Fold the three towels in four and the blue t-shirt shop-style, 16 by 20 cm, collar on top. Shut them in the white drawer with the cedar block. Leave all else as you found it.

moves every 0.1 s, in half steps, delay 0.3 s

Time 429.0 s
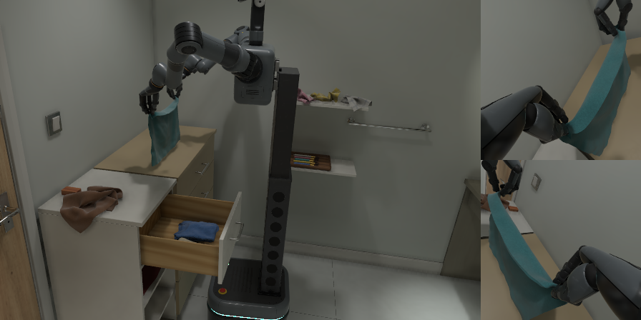C522 R415620761499600500404499474002t516532625i524549625m506551626r487547621e505541820 L401620682500600500579500438000t516463624i524446625m506446625r487453621e455529594

hold
hold
hold
hold
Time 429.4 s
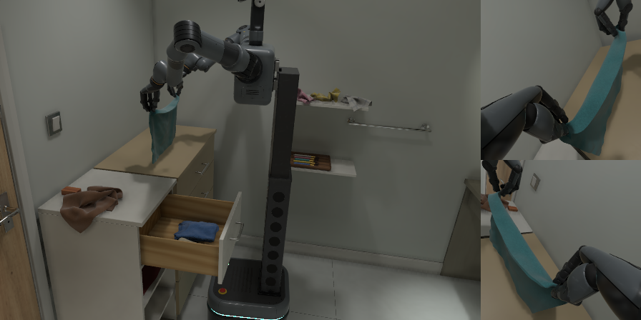C522 R415618762499600500404499474002t516532625i524549625m506551626r487547621e508540820 L401618684500600500579500438000t516463624i524446625m506446625r487453621e454528595

hold
hold
hold
hold
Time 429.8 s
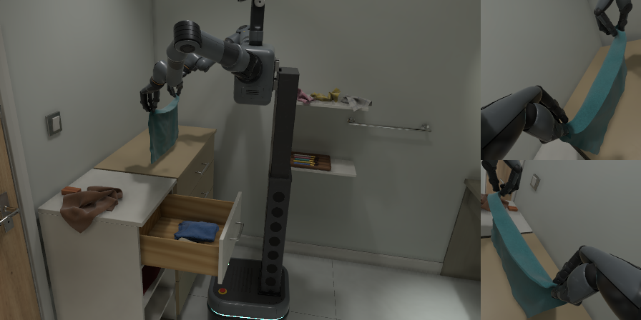C522 R415618762499600500404499474002t516532625i524549625m506551626r487547621e508540820 L401618684500600500579500438000t516463624i524446625m506446625r487453621e454528595

hold
hold
hold
hold
